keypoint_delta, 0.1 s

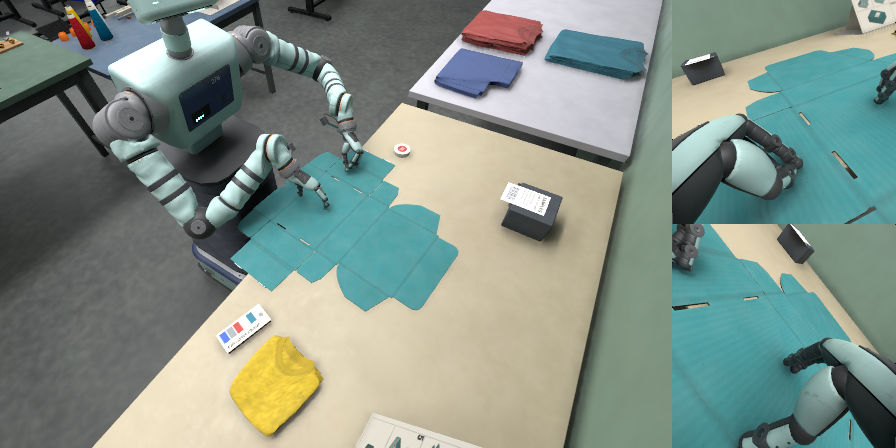R -103 787 705, 4 100 -2, 88 -5 -48, 81, tips 17 -8 102, 18 88 105, 3 89 106. L 6 786 841, -32 85 -43, -80 1 60, 0, tips 13 -39 100, 21 -43 106, 4 -32 99. Base. Camera 1579, -3 79 61, 100 4 0

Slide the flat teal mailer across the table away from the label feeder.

R499505500498499496502499505t496502500i500501500m501497500 L489504508505499496506499497t496503501i499502500m497491506
